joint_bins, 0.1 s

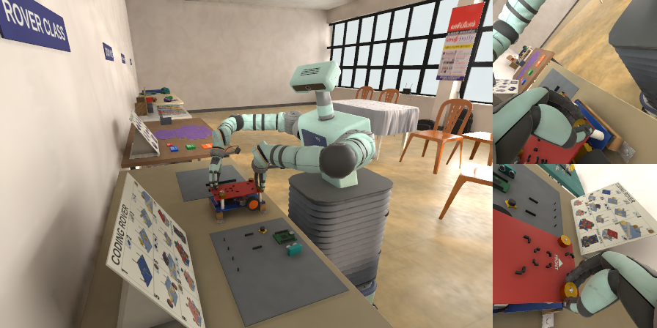R joints 93 53 -70 99 96 -62 33, 583 -41 99, 1 0 -100, 61 79 1, 16, tips 6 25 103, 20 52 105, 6 55 105. L joints 101 65 -82 120 127 -54 -17, 424 54 101, -1 0 -100, 15 99 0, 13, tips 21 -28 103, 20 -53 105, 4 -54 104. Torso joints 136. Base. Camera 793 930 560, -31 -88 -35, -94 34 -1

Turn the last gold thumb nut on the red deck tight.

129 128 128 128 129 127 128 56 128 127 128 128 129 128 128 129 128 129 128 128 128 129 127 128 45 128 128 128 128 127 128 128 128 128 128 128 128 128
